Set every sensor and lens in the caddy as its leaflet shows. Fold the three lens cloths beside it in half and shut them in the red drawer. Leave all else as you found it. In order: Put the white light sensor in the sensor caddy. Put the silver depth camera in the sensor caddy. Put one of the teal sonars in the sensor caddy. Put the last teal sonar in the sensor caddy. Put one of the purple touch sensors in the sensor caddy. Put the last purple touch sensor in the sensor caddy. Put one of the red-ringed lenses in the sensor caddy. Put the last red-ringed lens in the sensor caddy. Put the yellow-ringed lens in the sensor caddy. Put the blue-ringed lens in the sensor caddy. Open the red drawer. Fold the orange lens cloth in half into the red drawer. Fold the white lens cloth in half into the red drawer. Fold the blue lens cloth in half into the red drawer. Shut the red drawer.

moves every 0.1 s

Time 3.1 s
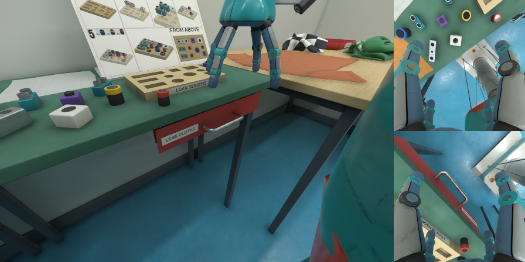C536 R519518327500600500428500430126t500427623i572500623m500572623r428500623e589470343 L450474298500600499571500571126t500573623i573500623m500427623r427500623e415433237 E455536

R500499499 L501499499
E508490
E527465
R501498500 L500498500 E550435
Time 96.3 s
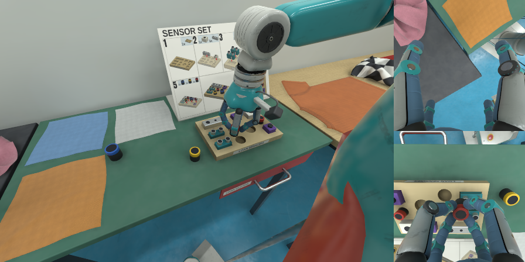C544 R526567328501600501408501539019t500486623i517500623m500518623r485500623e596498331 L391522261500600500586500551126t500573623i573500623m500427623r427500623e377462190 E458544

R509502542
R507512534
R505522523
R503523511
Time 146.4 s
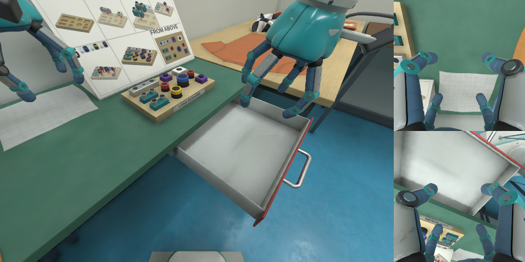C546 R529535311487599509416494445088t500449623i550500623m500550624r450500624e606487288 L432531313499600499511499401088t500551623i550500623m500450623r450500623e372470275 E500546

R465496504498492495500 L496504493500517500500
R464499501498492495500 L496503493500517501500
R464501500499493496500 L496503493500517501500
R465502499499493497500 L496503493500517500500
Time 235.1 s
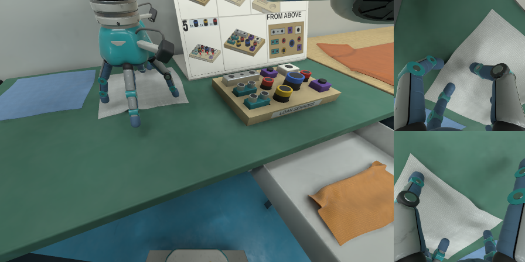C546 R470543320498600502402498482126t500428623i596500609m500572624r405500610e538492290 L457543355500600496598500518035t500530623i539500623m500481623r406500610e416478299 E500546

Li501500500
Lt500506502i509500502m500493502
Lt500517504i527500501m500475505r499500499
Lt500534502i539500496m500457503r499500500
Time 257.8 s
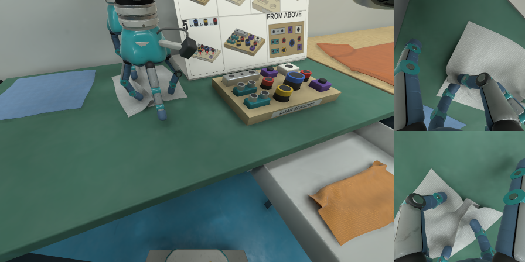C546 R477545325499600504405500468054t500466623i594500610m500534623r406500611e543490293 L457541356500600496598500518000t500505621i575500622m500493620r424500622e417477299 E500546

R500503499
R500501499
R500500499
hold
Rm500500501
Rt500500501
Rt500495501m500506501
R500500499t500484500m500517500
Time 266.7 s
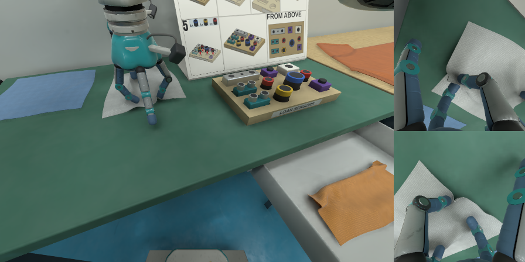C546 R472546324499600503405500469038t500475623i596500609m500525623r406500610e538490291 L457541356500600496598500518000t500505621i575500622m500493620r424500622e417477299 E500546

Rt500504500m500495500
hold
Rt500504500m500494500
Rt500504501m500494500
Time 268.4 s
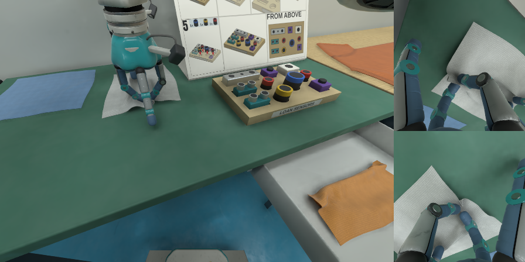C546 R472546323499600503405500469004t500493621i595500609m500510622r408500612e538490291 L457541356500600496598500518000t500505621i575500622m500493620r424500622e417477299 E500546

R500499499t500496502m500504501r497500497
R500498499t500484501m500510501r497500497
R499497499t500481500i502500498
R500495500t500483500m500506500
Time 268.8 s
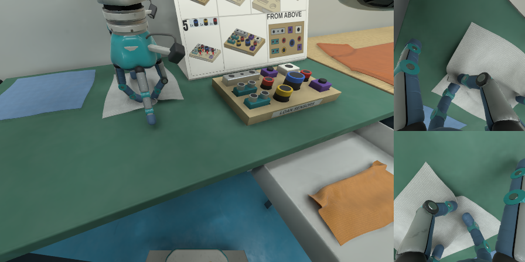C546 R472546323499600503405500469021t500483623i594500611m500517623r408500612e538490291 L457541356500600496598500518000t500505621i575500622m500493620r424500622e417477299 E500546

R499494500t500492500i503500497m500502500
R498495499t500499500i502500498m500498499
R496497498t500508499i501500499m500491497r497500497
R496499497t500502501i502500498m500501500r496500496
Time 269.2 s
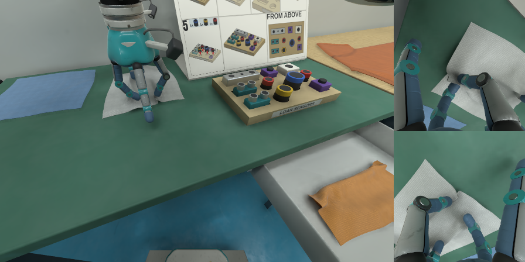C546 R472544323499600502405500469029t500476622i594500611m500518623r408500612e537489291 L457541356500600496598500518000t500505621i575500622m500493620r424500622e417477299 E500546

R496500498t500503501m500502501
R498501499t500502499m500497499r496500497e498497500
R499502499t500509495i499500500m500485493r499500499
Rt500510495i497500503m500483492r503500502
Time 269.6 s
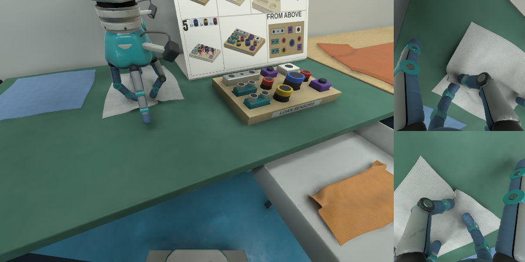C546 R470545323499600503405500469020t500481622i593500611m500515622r407500611e536488291 L457541356500600496598500518000t500505621i575500622m500493620r425500622e417477299 E500546

Rt500505498i495500504m500491496r505500504
Rt500495504i506500495m500513505r496500497
Rm500516507r495500496
Rt500492503i504500496m500516505
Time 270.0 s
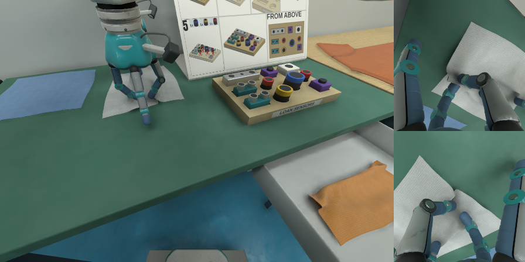C546 R470545323499600503405500469016t500484622i594500611m500513621r406500611e536488290 L457541356500600496598500518000t500505621i575500622m500493620r425500622e416477299 E500546

R501499499t500486501i502500498m500517502r497500497
R501498499500501500500t500484501m500515501r496500496
R502498500t500490500r496500496
R502499500500502500500i501500499
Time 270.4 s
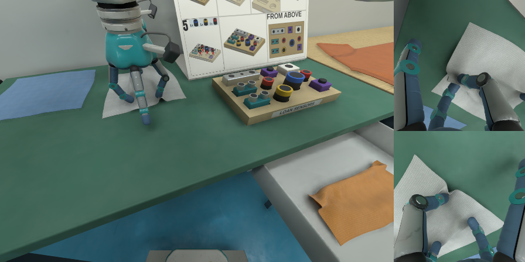C546 R471545323499600503405499470048t500468623i595500609m500529623r405500609e537488291 L457541356500600496598500518000t500505621i575500622m500493620r425500622e417477299 E500546

R502499500r496500496
R502498500500502500500r498500498
Rr499500499
R501499499500502500500
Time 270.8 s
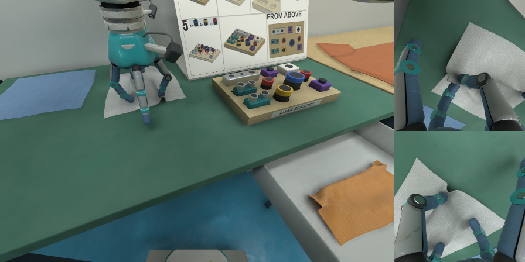C546 R471545323499600503404499473050t500468623i596500608m500532623r403500608e538489291 L457541356500600496598500518000t500505621i575500622m500493620r425500622e417477299 E500546

R502499499r500500499
R502498500500502500500
R502498500r499500499
Rr499500499
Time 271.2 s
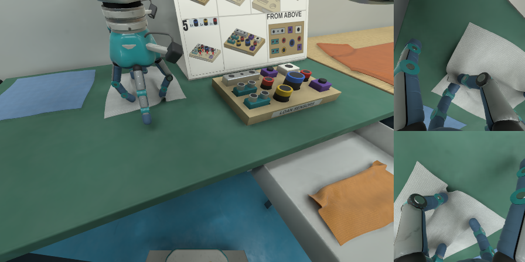C546 R472545324499600503403499475050t500468623i596500608m500532623r406500610e538489291 L457541356500600496598500518000t500505621i575500622m500493620r425500622e417477299 E500546

R501499500r498500498
R502499500r497500497
Rr497500497
hold
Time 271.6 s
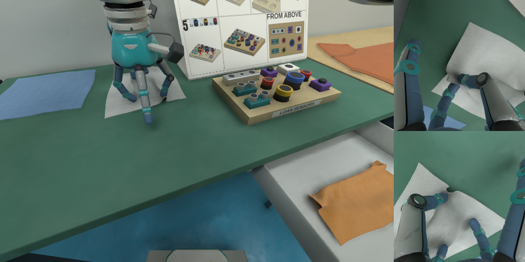C546 R473545324499600503403499475050t500468623i596500608m500532623r406500611e539489291 L457541356500600496598500518000t500505621i575500622m500493620r425500622e417477299 E500546

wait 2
R500499499
R500500499
hold
R500500500
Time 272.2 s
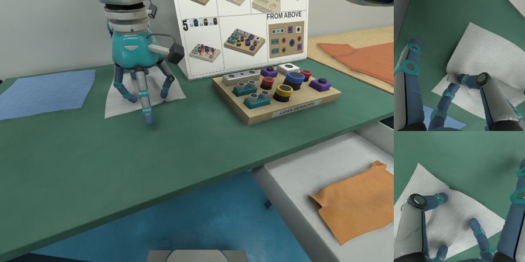C546 R473546324499600503403499475050t500468623i596500608m500532623r406500610e539489291 L457541356500600496598500518000t500505621i575500622m500493620r425500622e417477299 E500546

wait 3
R500499499
hold
Rt500500501
Rt500508501m500491500r498500498
Rt500512500m500488500
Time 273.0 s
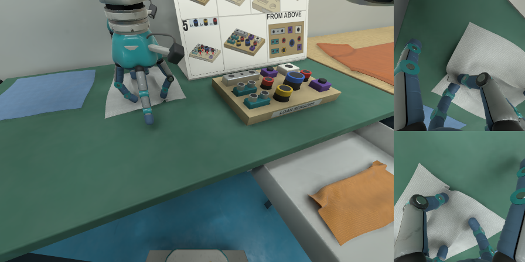C546 R473546324499600503403500475048t500469624i596500608m500530624r406500611e539489291 L457541356500600496598500518000t500505621i575500622m500493620r425500622e417477299 E500546

Rt500506498m500492498
Rt500516493i497500503m500478490r500500499
Rt500523488i495500504m500469481r502500502
Ri495500504r504500503
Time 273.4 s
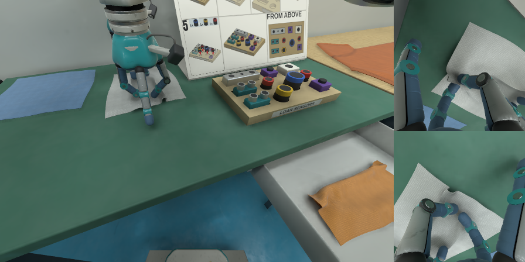C546 R473546324499600503403499475005t500489617i594500610m500507615r408500613e539489291 L457541356500600496598500518000t500505621i575500622m500493620r425500622e417477299 E500546

Rt500509496i495500504m500488494r505500503
Rt500487508i504500496m500518511r496500496
Rt500488507r492500494
Rt500490505i505500496
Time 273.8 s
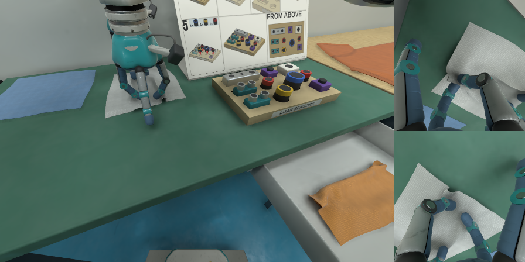C546 R473546324499600503403499475019t500483622i594500610m500515621r406500610e539489291 L457541356500600496598500518000t500505621i575500622m500493620r425500622e417477299 E500546

hold
hold
Rt500498500
hold
hold
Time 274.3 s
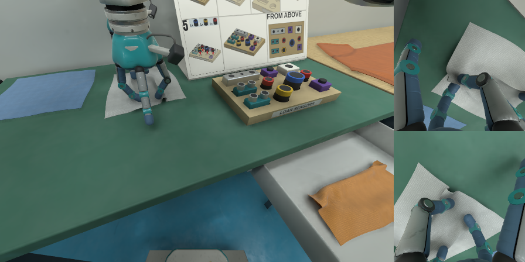C546 R473546324499600503403499475025t500481623i596500608m500519623r404500609e539489291 L457541356500600496598500518000t500505621i575500622m500493620r425500622e417477299 E500546

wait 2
Li499500500r502500500
Li488500504r513500504
Li486500505r515500505
Li487500504r515500504
Li491500502r515500503
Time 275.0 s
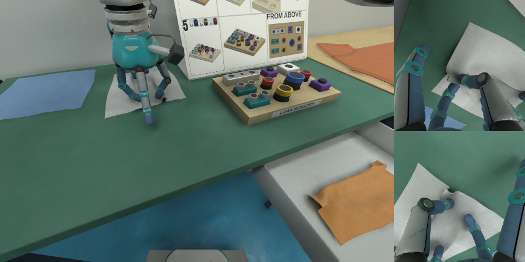C546 R473546324499600503403499475025t500480623i596500608m500519623r404500609e539489291 L457541356500600496598500518000t500505621i563500626m500493620r438500626e417477299 E500546

Li494500501r512500502
Li495500500r509500501
Li496500500r507500500
Li496500500
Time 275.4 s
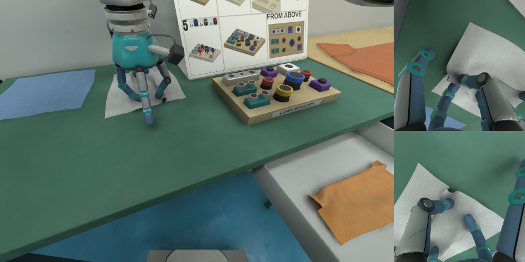C546 R473546324499600503403499475025t500480623i596500608m500519623r404500609e539489291 L457541356500600496598500518000t500505620i557500627m500493620r450500628e417477299 E500546

Li496500500r504500499
Li496500499r504500499
Li496500499r504500499
Li496500499r504500499
R500496500 Li495500499r504500499
R501493501 Li495500499r504500498
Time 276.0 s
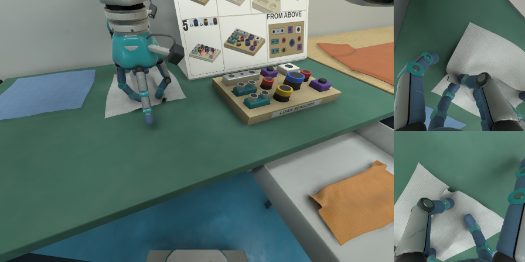C546 R473545324499600503403499475025t500480623i596500608m500519623r404500609e539489291 L457541356500600496598500518000t500505620i548500626m500493620r458500626e417477299 E500546

R501492502501500500500 Li495500499r504500498
R500493503 Li495500499r504500498
R500495505502500500500 Li496500498r504500498
R500497505 Li496500498
